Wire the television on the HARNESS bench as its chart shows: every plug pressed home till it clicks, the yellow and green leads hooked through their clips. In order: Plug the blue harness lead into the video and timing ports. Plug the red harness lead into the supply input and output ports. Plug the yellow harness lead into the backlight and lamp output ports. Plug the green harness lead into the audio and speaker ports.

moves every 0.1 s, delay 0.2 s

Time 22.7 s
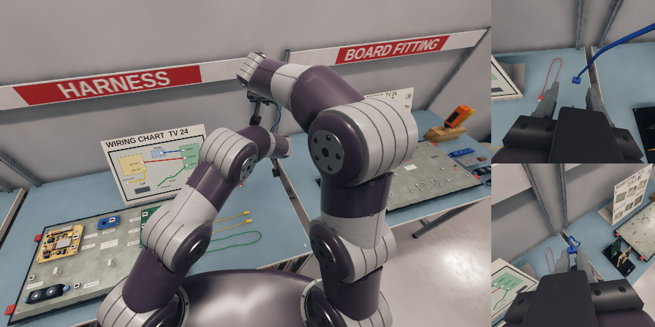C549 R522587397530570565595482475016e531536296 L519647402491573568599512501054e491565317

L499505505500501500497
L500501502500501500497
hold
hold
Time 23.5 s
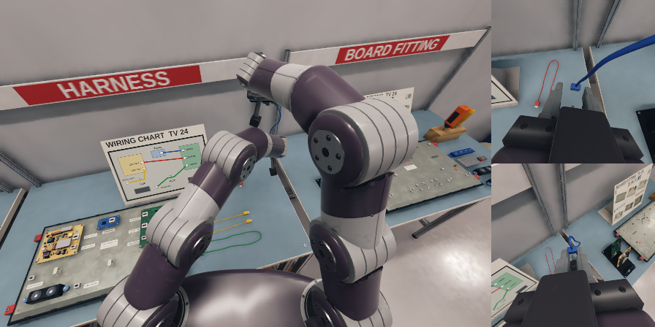C549 R522587397530570565595482475016e531536296 L519651406493573568599511499040e491569320

L500499499500500500460
hold
hold
L499499499
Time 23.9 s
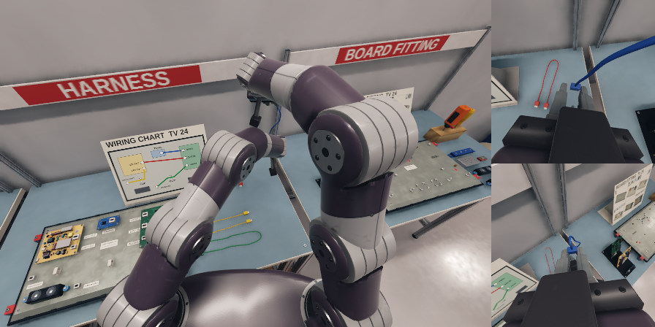C549 R522587397530570565595482475016e531536296 L519651406493573568599511499017e491569320

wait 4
B500500505
B499500519
B498500536
B497500551
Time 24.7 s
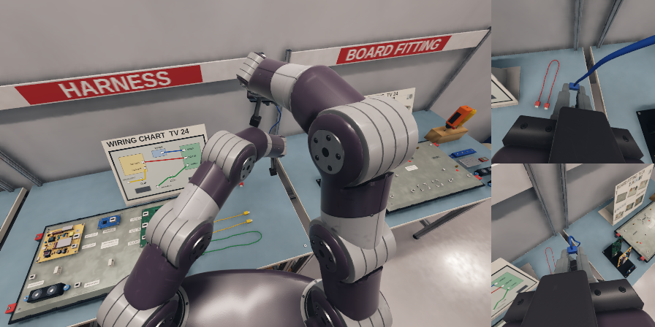C549 R522587397530570565595483475016e531536296 L519651406493573568599511499017e491569320

B496500560
B496500562
B497500555
B498500541
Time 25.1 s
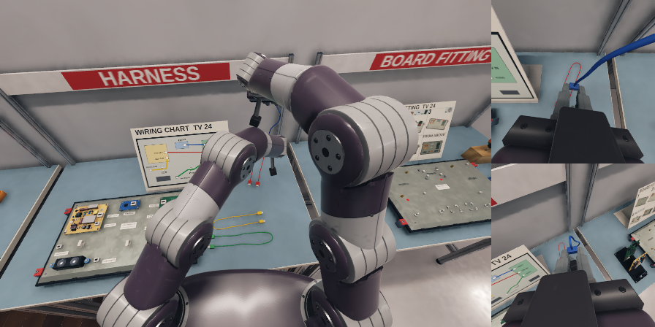C549 R522587397530570565595482475016e532536295 L519651406493573567599511499017e493569320

B498500523
hold
hold
hold
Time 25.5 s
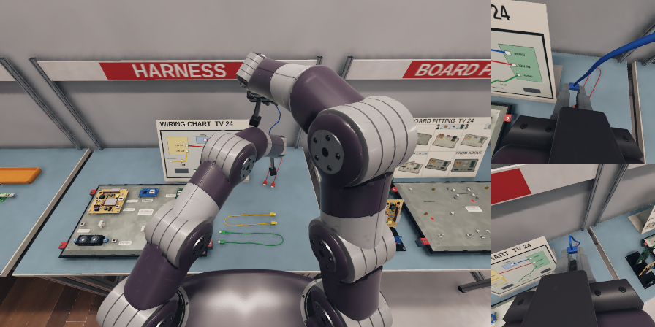C549 R522587397530570565595482475016e532536296 L519651406493573567599511499017e491569320

hold
hold
L495499498
L491500496501501500500
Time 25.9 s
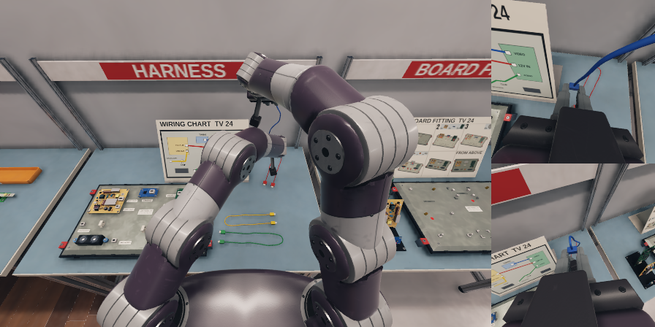C549 R522587397530570565595482475016e531536296 L519651406493573568599511499017e491569320

L484500494502502501500
R499499498 L477501492502503502500
R497500498499498500500 L470501490502504502500
R493503497498496501500 L464501487502504501500
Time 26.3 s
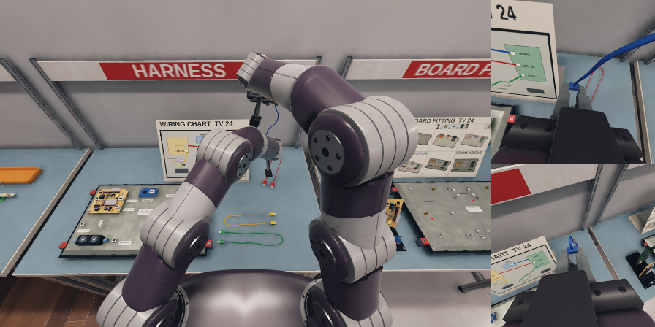C549 R522587397530570565595482475016e531536296 L514652405494572569599512497017e489567319

R485510494496491504500 L457501484502504501500
R478516490494486506500 L452501481503504502500
R472520487492483508500 L447501479503504502500
R469522484492482509500 L445500478503504502500
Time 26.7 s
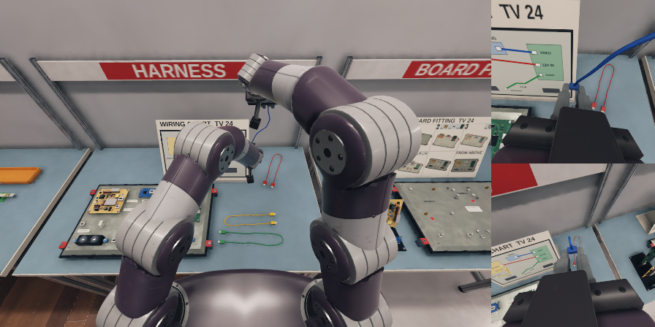C549 R518590396521573564598485485016e532536295 L499652400497569572599514491017e481561317

R467523482494483509500 L443499478503504501500
R466524480496484510500 L441499477504504501500
R464524477498485510500 L441500477504503501500
R464524475499486510500 L441499477504503501500
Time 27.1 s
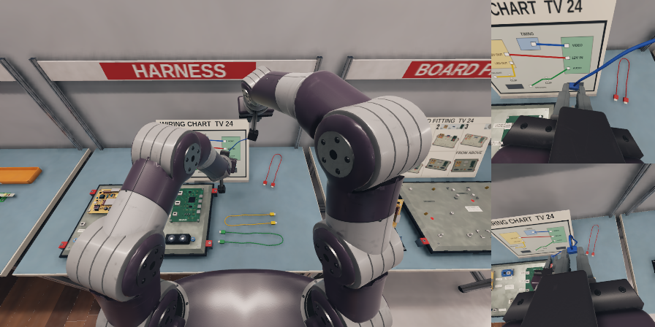C549 R505600390497581559599497510016e533535294 L476652391501566575598516485017e467557311

R463525474500488510500 L441499477504503500500
R461526474502489510500 L442500478505503499500
R458529472504491509500 L441500479505502498500
R456530471506493509500 L442501480505501498500
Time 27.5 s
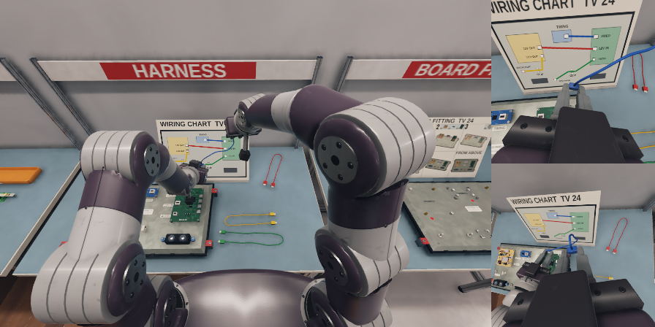C549 R490611380475579556595510529016e532534292 L452652382506561579597516480017e451555306

R454533471507495508500 L445503483506501497500
R453534473508498507500 L450505486506500496500
R453535478509502505500 L456506491505499495500
R454537483510505504500 L462508494503497494500
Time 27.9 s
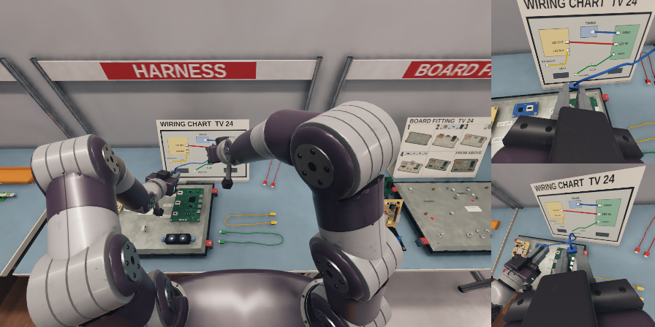C549 R472624370460570560590518538016e526536293 L428654374511555583597513479017e434557304

R456539491509509501500 L469511499501496494500
R459540499508513499500 L475514503498494494500
R462541507505515496500 L479516505494493495500
R466540511502515494500 L482516505491492497500
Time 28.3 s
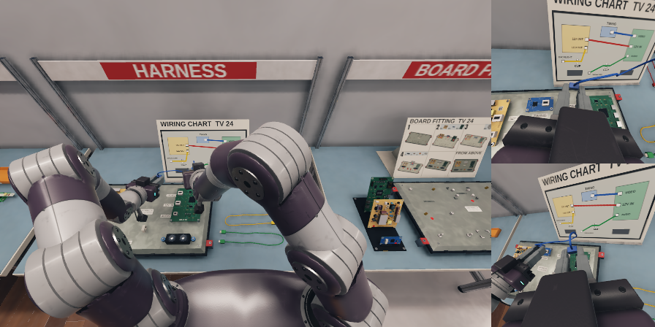C549 R452640365465560572593517532016e507547297 L413658373512551585598504483017e421563304

R471538511498514493500 L482515503488493499500
R473536508495513493500 L482513501487493500500
R474533504493510493500 L480512498487494501500
R476531500493507494500 L480511496489495502500
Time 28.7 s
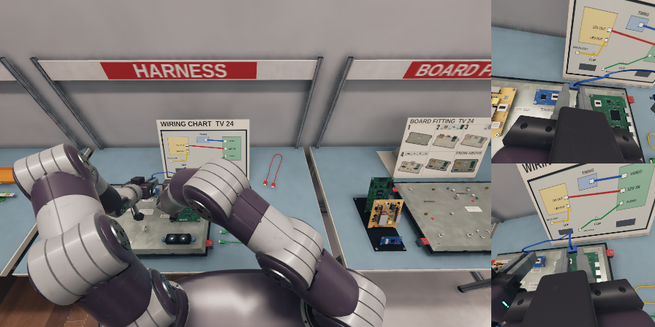C549 R438656371487562578599507511016e488567300 L405666375507562578600498493017e418566307

R480528498494504496500 L482511495492497501500
R484525497496502498500 L486511496496498501500
R490521498 L491512496
R495517498 L495511497
